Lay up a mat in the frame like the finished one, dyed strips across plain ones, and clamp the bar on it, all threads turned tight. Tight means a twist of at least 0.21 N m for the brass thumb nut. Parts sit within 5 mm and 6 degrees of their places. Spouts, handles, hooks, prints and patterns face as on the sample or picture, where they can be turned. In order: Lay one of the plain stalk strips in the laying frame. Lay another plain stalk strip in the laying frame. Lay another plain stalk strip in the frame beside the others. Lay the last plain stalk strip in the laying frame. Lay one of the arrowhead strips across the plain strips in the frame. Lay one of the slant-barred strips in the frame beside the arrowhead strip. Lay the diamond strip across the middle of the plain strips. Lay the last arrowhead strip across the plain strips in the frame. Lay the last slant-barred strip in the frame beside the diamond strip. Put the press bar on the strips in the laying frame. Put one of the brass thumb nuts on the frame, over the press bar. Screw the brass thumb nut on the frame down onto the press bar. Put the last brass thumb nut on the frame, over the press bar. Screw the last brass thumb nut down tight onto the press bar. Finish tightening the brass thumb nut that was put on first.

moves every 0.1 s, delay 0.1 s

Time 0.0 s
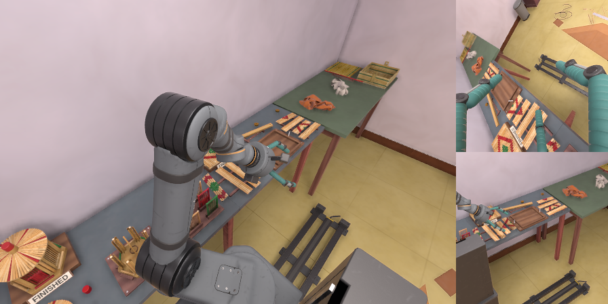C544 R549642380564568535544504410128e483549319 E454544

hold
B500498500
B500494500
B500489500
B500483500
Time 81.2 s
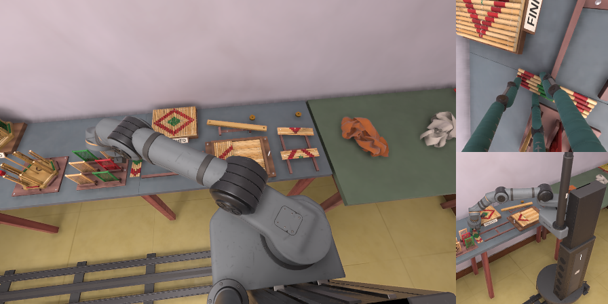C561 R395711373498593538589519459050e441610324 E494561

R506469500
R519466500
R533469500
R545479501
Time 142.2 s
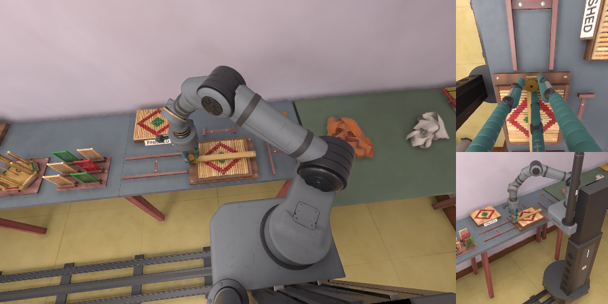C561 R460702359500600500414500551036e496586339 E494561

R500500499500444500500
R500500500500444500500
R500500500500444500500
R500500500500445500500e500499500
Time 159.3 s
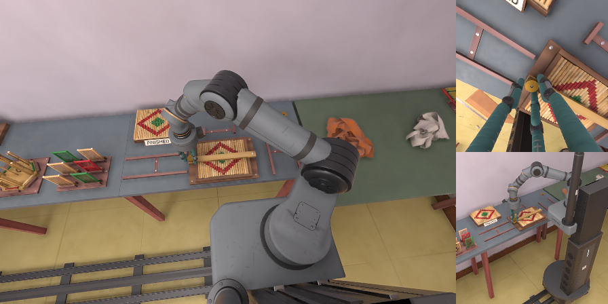C561 R460702358500600500517500599036e498588338 E494561

R512485508500499500500
R524485514500498500504
R536489522500494500500
R544495526500489500500
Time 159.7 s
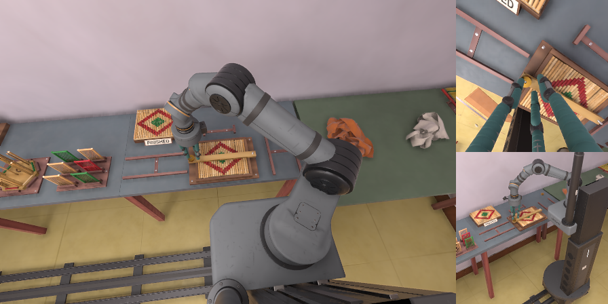C561 R467696363500600500514500599037e506582340 E494561

R547499528500485500500
R547500528500483500500
R547500528500482499500
R548500528500482499500
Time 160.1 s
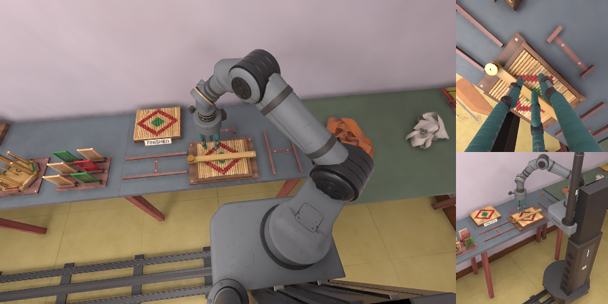C561 R487696375499600500492500600040e519580347 E494561

R547500528500482500500
R547500529500483500500
R547500528500483499500e530503514
R547500528501482499500e530505513
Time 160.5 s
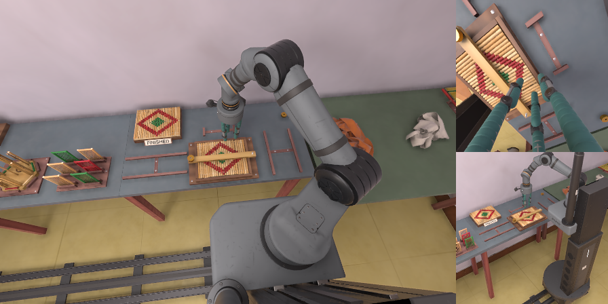C561 R507696387499600500466500594040e532580354 E494561

R547500528501482500500e531503512
R547500529500482500500
R547500529500482500500
R547500529501482500500
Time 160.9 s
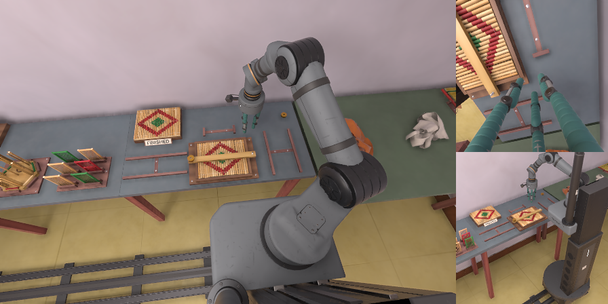C561 R527696399500600499443500582040e545582360 E494561

R548500528501482499500
R547500528500482499500
R546500529500482500500
R547501528501483500500
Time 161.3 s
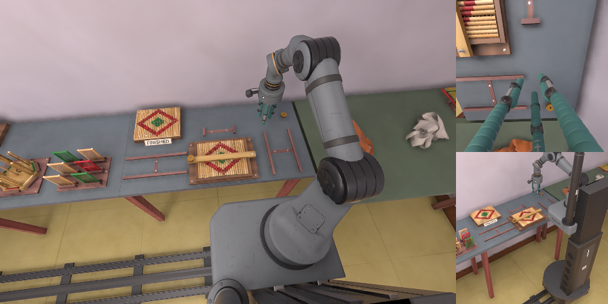C561 R548696412500600499423500564040e557587367 E494561

R547502528501483499500
R545505527501484499500
R536512523501488500500
R527518517501493500500
